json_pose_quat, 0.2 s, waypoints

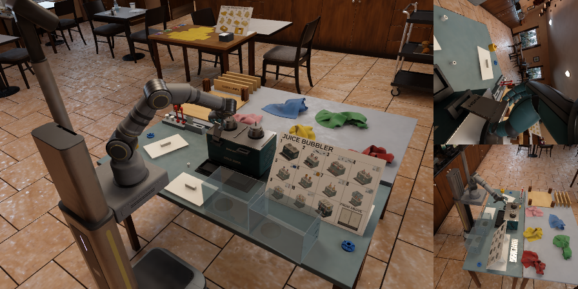R 506 -124 242, 48 10 -87, -1 99 11, 46, tips 13 9 105, 17 67 105, 3 67 105. Base. Camera -513 -961 1005, 64 54 -55, 61 -79 -7
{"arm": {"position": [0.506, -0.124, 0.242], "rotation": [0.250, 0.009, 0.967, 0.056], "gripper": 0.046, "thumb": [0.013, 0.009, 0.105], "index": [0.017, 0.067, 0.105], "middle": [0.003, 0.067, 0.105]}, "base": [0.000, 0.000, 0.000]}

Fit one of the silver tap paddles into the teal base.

{"arm": {"position": [0.505, -0.124, 0.239], "rotation": [0.248, 0.009, 0.967, 0.052], "gripper": 0.031, "thumb": [0.015, 0.040, 0.097], "index": [0.017, 0.047, 0.101], "middle": [0.003, 0.055, 0.102]}}
